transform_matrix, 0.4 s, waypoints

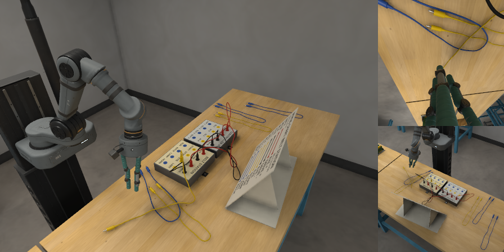R 532 60 112, 8 -28 -96, 73 67 -14, 24. Base. Camera 1137 -337 832, -52 64 -56, 80 60 -5
matrix: -0.675 0.734 0.075 0.532 0.692 0.665 -0.280 0.060 -0.256 -0.137 -0.957 0.112; gripper: 0.024
base: 0.000 0.000 0.000

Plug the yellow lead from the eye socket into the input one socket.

matrix: -0.890 0.426 -0.162 0.551 0.455 0.825 -0.334 -0.029 -0.008 -0.371 -0.929 0.051
